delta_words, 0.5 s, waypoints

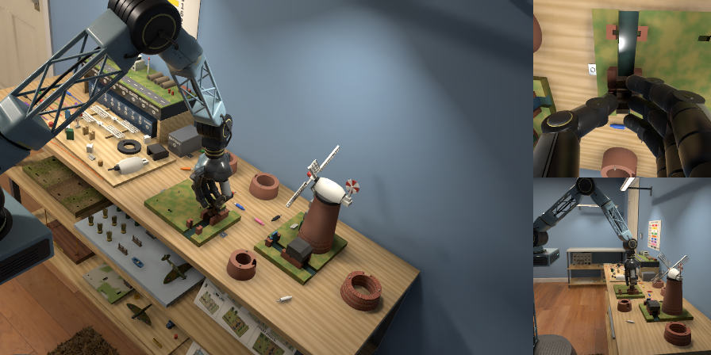R 13 1009 1228, 12 99 -1, -77 10 63, 12, tips 0 -18 176, 30 14 177, 0 18 178, -30 14 177. Base. Camera 1106, 11 58 80, 98 -18 0

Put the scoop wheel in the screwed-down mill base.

R right 2 down 9 away 3 ccw 1 close 12t500503499i500500500m500495498r500500500
